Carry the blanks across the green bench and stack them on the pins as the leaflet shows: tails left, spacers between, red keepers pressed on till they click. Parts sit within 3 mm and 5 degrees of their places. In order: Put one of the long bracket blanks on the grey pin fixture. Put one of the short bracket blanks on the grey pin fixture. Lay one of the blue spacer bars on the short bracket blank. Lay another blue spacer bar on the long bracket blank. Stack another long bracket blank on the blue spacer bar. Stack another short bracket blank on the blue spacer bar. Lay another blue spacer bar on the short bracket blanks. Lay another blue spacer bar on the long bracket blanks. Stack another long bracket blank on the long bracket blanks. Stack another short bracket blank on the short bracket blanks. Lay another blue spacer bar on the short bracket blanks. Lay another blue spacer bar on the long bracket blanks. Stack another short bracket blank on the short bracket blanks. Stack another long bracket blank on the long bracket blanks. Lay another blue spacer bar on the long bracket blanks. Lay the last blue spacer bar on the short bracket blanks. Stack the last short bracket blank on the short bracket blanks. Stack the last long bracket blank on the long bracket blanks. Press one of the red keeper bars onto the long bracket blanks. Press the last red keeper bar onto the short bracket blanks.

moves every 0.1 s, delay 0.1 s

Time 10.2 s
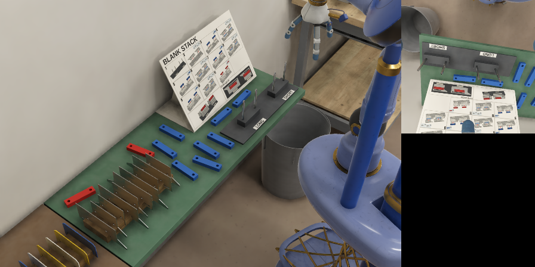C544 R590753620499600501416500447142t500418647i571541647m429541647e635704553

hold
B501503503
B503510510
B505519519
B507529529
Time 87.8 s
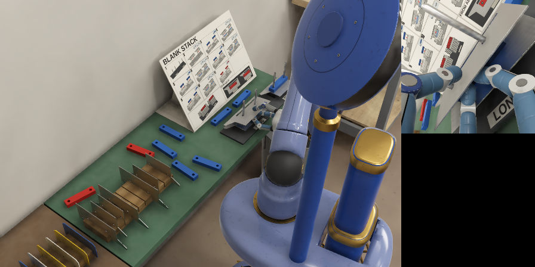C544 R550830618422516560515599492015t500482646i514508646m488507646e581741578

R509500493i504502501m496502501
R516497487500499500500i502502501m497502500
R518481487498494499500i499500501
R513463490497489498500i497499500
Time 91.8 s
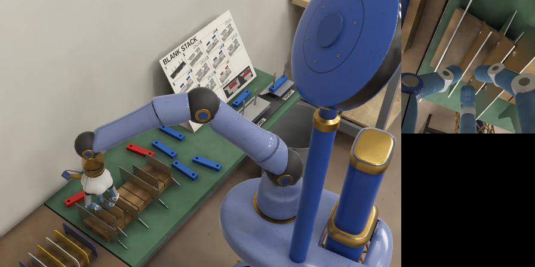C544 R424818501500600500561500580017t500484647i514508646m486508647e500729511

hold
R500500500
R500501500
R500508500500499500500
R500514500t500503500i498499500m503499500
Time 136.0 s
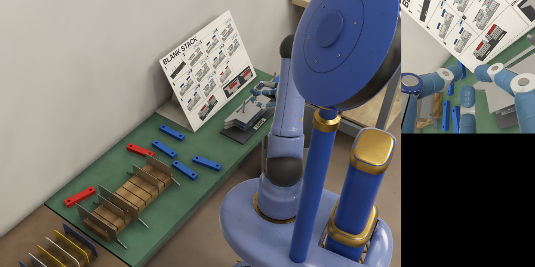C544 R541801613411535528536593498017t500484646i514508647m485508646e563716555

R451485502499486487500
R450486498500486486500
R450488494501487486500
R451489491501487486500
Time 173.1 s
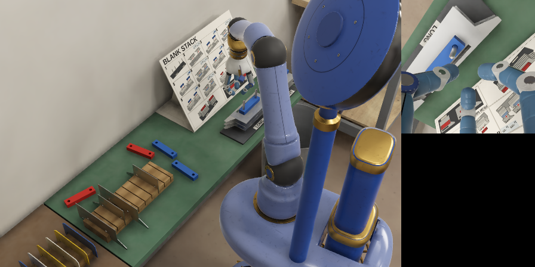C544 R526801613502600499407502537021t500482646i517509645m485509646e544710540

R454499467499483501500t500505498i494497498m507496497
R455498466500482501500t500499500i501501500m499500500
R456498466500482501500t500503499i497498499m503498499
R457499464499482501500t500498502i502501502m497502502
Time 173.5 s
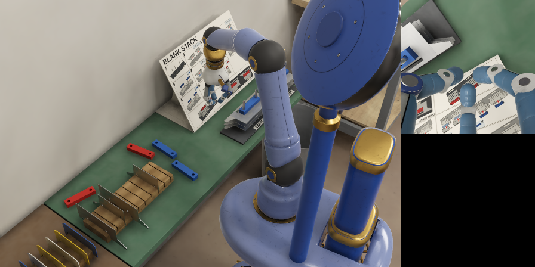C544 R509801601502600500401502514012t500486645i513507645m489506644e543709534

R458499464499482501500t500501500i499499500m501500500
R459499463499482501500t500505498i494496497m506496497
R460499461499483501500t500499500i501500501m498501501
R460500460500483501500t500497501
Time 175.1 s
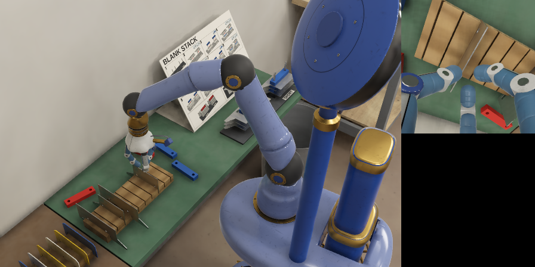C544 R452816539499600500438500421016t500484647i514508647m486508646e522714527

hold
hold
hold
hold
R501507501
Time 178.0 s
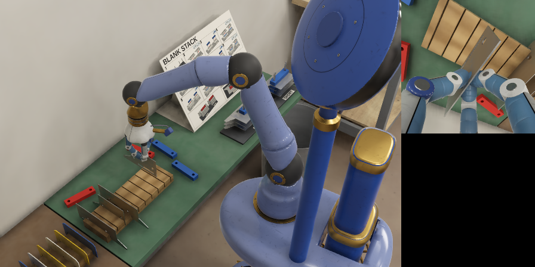C544 R453803539498600500440499420000t500493646i504504646m495504646e527711525

hold
hold
R499493501499503500500
R500486501496507499500
R502480503493511499500
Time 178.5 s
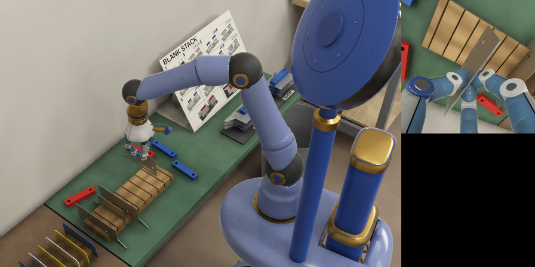C544 R452802539499600499438498421000t500493646i504504646m495504646e528711525

R504475505492514499500
R508475509491516498500
R513479514490516498500
R517486518490516498500
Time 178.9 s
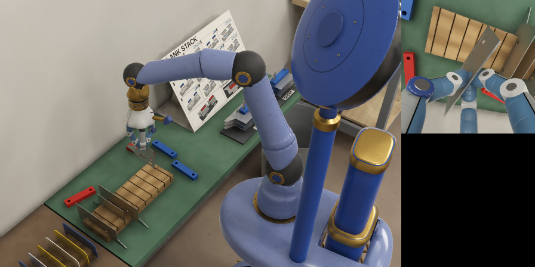C544 R455791541499599486422490438000t500493646i504504646m495504646e531710527

R521491520490517498500
R522495521490517498500
R523498521490516498500
R522499521490516499500
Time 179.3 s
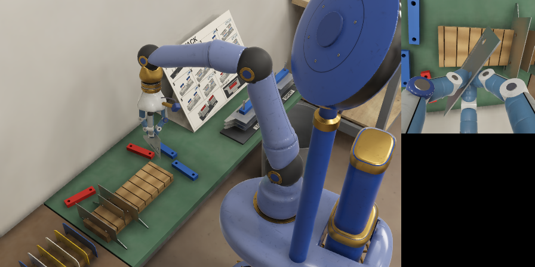C544 R463788549497596473410485459000t500493646i504504646m495504646e535709529

R523498521489516498500
R523498522489516498500
R522499522490516498500
R523499521490516498500
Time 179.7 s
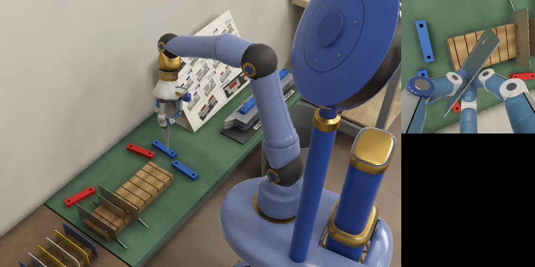C544 R473787558490591460403483484000t500493646i504504646m495504646e538709532

R523499521490516498500
R523499521490516499500
R523498521490516499500
R523498521489516498500
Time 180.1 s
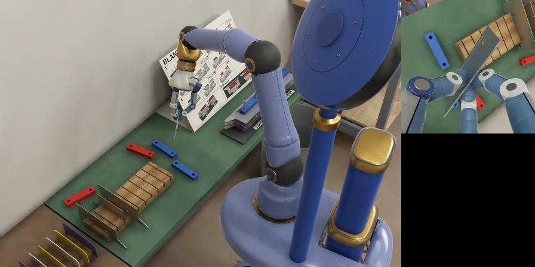C544 R482786566481585450402485511000t500493646i504504646m494504646e541710536

R523499521489515498500
R523500521489515499500
R523499521489516499500
R523499521490516499500
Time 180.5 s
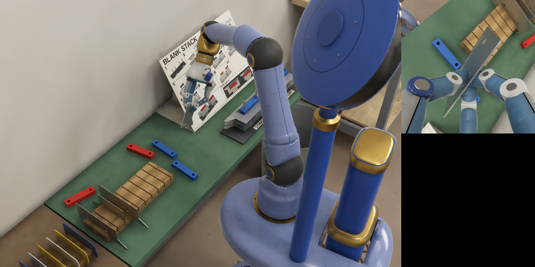C544 R492786575470576443407490536000t500493646i504504646m494504646e543712542

R523500520490516499500
R523500520489516499500
R523500520488515499500
R523500521489515499500
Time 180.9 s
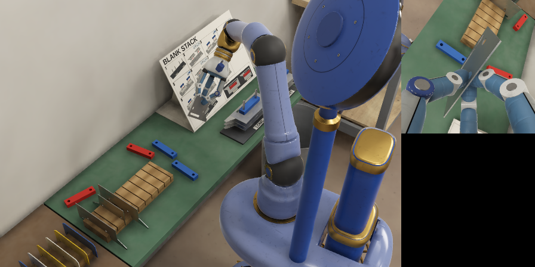C544 R503785586455566440421501561000t500493646i504504646m494504646e546715551

R523500520489515499500
R523500520489515500500e505510516
R523500520489516500500
R523500520489516500500
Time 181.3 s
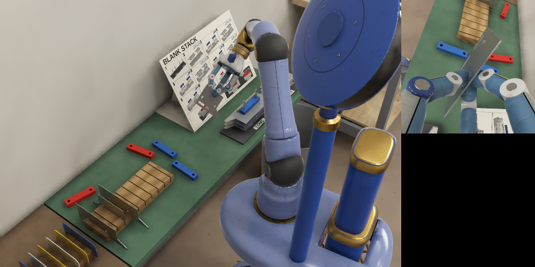C544 R511785593443558441434511574000t500493646i504504646m494504646e548718556

R523501520488515500500
R523501519488515500500
R523501519488515501500e517510515
R523501519489515501500e523509513
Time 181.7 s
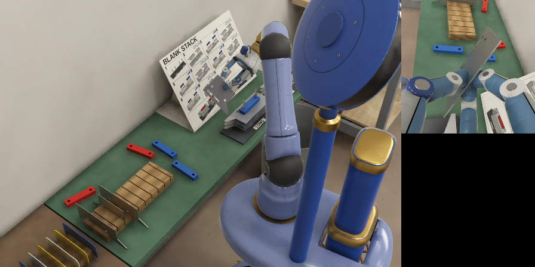C544 R521785602430548447453526584000t500493646i504504646m494504646e553722563

R523501520489515501500e527509511
R523501519488515501500e529509509
R523502519488516501500e530509507
R523502519488516501500e530508505
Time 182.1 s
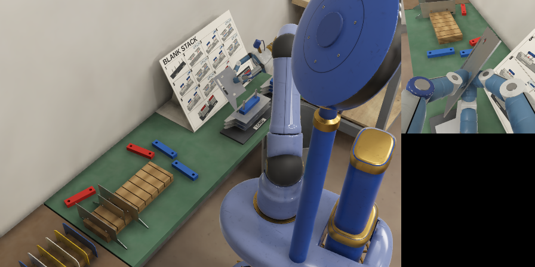C544 R530785611419538456472541587000t500493646i504504646m494504646e564726568

R522501519489515501500e528509504
R522501519489515502500e523509504
R523503519488515502500e522510504
R523503519488515502500e522509502
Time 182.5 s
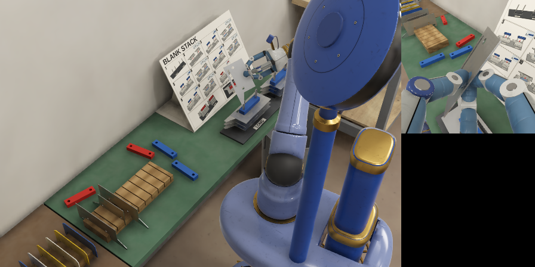C544 R540786620410530470491556583000t500493646i504504646m494504646e575730570

R522503519488516503500
R522503519488516503500
R522503519489515502500
R522504518489515502500
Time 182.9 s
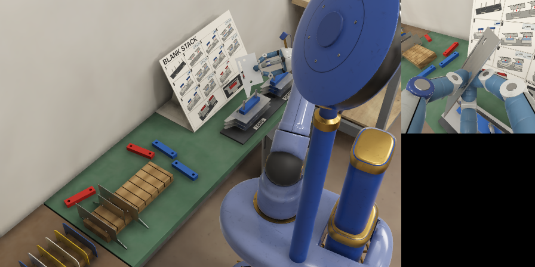C544 R550787629404523486507570571000t500493646i504505646m494504646e583735572

R522504518488515503500
R522505518488515504500
R522506519489515504500
R521506518489515504500
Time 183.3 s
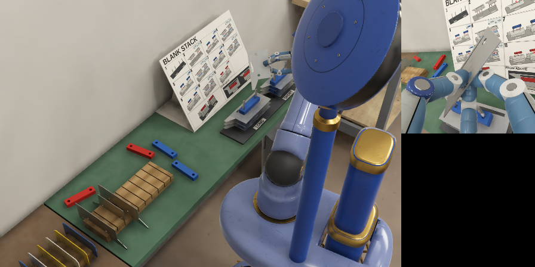C544 R561789639402517507518583552000t500493646i504505646m495504646e589739573

R521507518488515504500
R521508518488516504500
R520509518489516504500
R520510518489515504500
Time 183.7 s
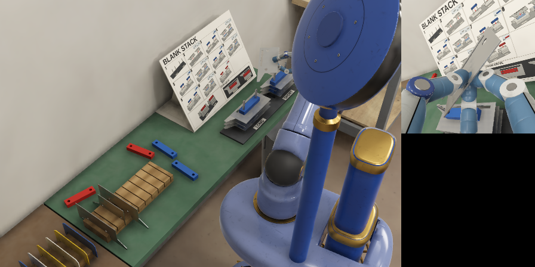C544 R570792648404514526522592532000t500493646i504505646m495504646e593742573

R520511517489515505500
R519514516489515506500
R517517515490515506500
R513520511490515505500
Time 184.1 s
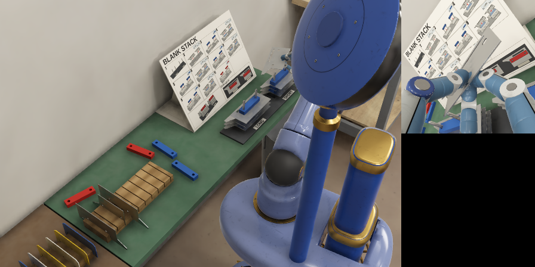C544 R578797655410513542520597514000t500493646i504505646m495504646e595744574

R508523507490514505500
R503520503492512504500
R501515501494508502500
R499507500497504501500
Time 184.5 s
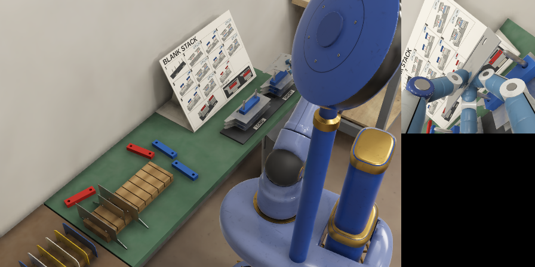C544 R582807659420513558513599495000t500493646i504505646m495504646e596745574

hold
hold
hold
R500505499501501499500
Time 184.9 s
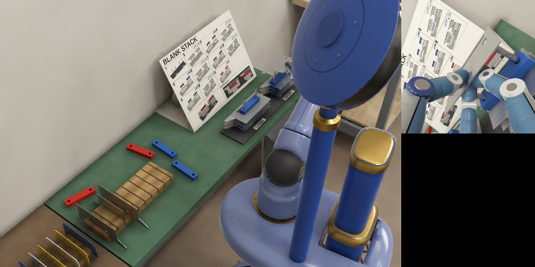C544 R582808659421514560512599493000t500493646i504505646m495504646e596745574

R499510498
R499511499501501499500
R500512500
R500515500500500500500
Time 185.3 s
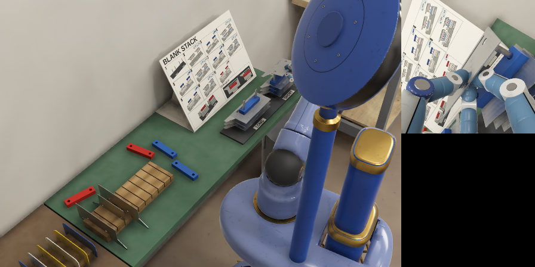C544 R582813659422514561514599495000t500493646i504505646m495504646e597747575

R500519500
R500518500
R500514499
R500507499
